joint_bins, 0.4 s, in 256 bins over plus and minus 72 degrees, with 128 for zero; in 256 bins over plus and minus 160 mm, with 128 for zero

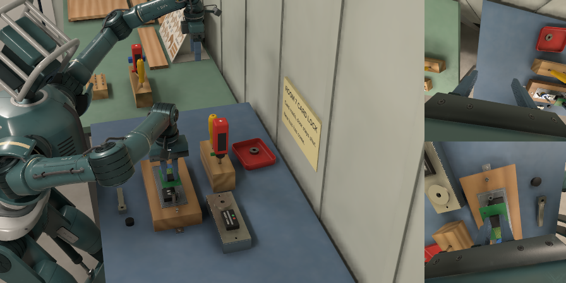R joints 112 21 -103 103 -71 81 -28, 408 -32 955, 1 1 -100, -96 -28 -1, 19. L joints 131 60 -107 73 -76 114 -153, 452 450 1122, 0 -1 -100, 25 -97 1, 74. Torso joints 322. Base. Camera 622 -1318 1932, -6 83 -55, 100 5 -2

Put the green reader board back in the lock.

125 128 125 129 125 124 130 33 128 128 128 128 128 128 128 172 128 128 128 128
